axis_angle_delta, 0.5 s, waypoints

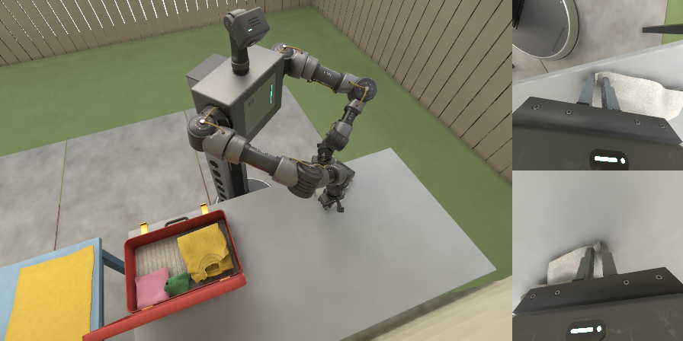R 518 -2 15, 0 0 -100, -52 -85 0, 15. L 400 156 15, 1 0 -100, 90 44 1, 15. Base. Camera 570 -648 1146, -34 46 -82, 83 56 -3

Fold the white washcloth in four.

right position: 0.3 0.5 -0.2; rotation: -0.64 0.77 0.01 0.5; gripper: 0.7
left position: 0.6 0.4 -0.3; rotation: -0.66 0.73 -0.20 0.1; gripper: 0.7
base: 0.0 0.0 0.0
